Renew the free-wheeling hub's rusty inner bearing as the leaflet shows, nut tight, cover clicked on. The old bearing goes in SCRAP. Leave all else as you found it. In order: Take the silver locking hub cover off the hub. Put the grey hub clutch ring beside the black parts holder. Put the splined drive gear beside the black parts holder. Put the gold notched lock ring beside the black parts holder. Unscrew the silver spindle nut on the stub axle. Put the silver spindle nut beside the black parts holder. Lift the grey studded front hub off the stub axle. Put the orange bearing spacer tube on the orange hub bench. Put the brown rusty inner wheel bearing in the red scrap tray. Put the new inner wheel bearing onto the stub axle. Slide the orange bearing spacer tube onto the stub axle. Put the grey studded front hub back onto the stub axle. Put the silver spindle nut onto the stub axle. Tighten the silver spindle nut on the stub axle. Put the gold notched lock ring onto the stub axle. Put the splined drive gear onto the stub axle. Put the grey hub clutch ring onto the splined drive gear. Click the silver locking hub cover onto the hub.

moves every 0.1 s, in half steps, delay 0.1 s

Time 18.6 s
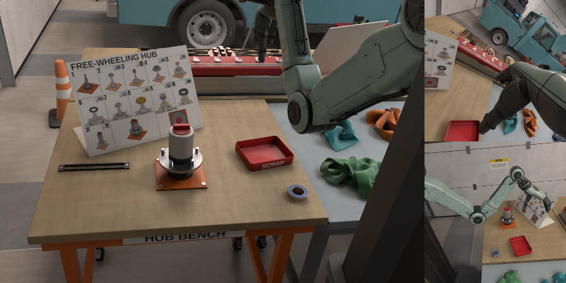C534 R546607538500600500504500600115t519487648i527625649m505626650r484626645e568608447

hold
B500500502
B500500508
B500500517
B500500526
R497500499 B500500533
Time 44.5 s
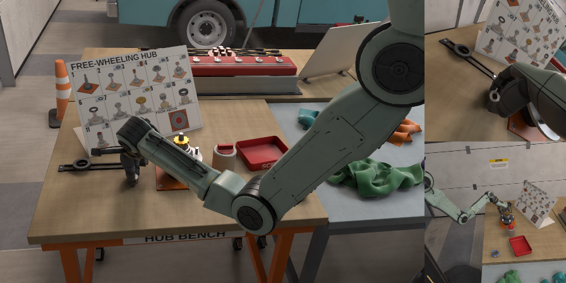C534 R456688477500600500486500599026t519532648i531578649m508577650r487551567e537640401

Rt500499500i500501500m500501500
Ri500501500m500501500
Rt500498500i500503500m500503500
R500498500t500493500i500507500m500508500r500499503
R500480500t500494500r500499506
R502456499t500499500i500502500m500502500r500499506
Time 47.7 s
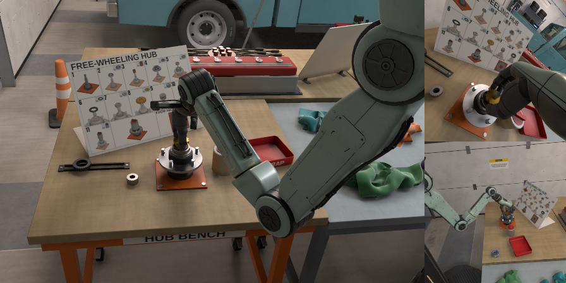C534 R490660489500600500485500599039t520526649i531585650m508585650r487549576e550643403

R496446500t500510498i500495499m499493498r500500497
R475450501t500511498i500494499r500500497
R448468503t500512498m500493498r500501497
R423494506t500513498m500493498r500501497
R410516506r500501497
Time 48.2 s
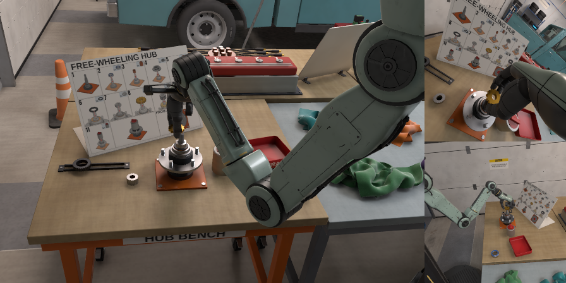C534 R482650489500600500485500599038t519526648i531584650m508584650r487549571e541639409

R406530506t501513498r500501497
R408536505
R410540504
R412542504r499501499
R414546505
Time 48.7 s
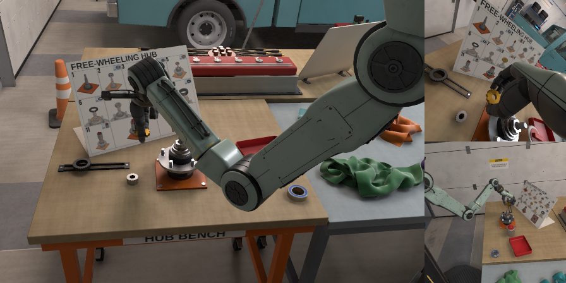C534 R457659491501600499485501599038t519527649i531584650m508584650r487550568e527632413

R416552504
R422556504
R429558506
R441562503
R454570503
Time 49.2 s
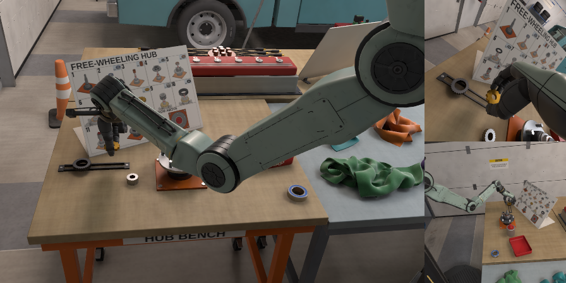C534 R437673492501600499485501599038t519527649i531584650m508584650r486551567e516624415

R471566503
R489550500
R500532500
R502518499
R503508501
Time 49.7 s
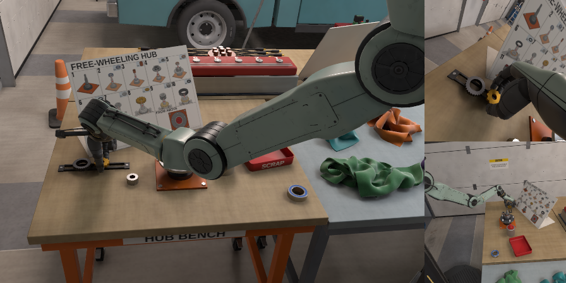C534 R430688492500600500485500599038t519527649i531584650m508584650r486551567e511618417

hold
hold
R500500500t500512498
Rt500506499i500498500m500496499
R500498500t501500500i500501500m500500501
Rt500499500m500501500
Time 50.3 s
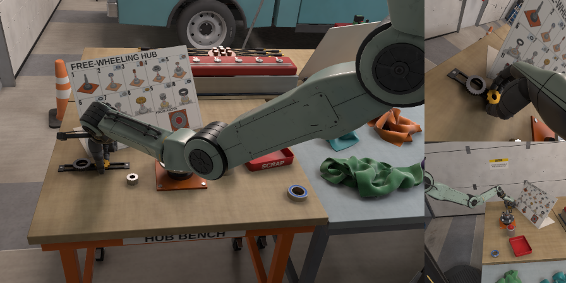C534 R430689492500600500485500599040t519526649i531584650m508584650r486551567e511619417

Ri500501500
Rt500499500i500501500m500501499
Rt500499500i500502500m500502500
Rt500495500i500505500m500506500r500499501
R500498500t500495500i500506500m500506500r500498506
R500482500t500496500
